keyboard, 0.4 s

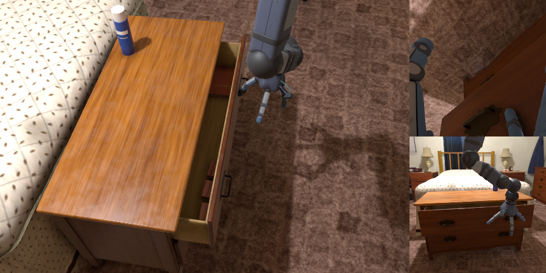R 148 1072 979, -24 97 5, -95 -24 18, 146, tips 0 -86 147, 115 0 129, 0 77 150, -114 0 129. Base. Camera 1158, -4 80 60, 100 5 0

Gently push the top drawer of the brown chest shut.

> a54 f9 w10 i1 j6 z4 middle 0 7 -5
